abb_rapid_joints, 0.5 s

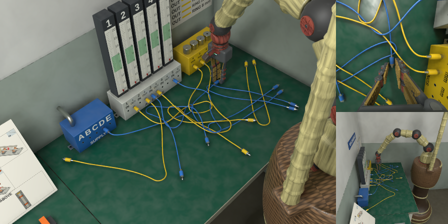R joints -3 50 30 67 -2 33 71, 704 26 25, 2 -2 -100, 92 39 1, 21. Torso joints 330. Base. Camera -404 604 1186, 64 -19 -74, -35 -93 -6
MoveAbsJ [-2.6,49.7,29.6,66.7,-2.0,32.7,71.2], vmax, fine, tool0;
g_MoveTo 20.8;
Set_torso [329.9];
Set_base [0.0,0.0,0.0];

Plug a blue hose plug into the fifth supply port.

MoveAbsJ [-4.7,49.1,30.4,67.7,-2.2,31.6,73.5], vmax, fine, tool0;
Set_base [-0.1,-0.1,0.0];
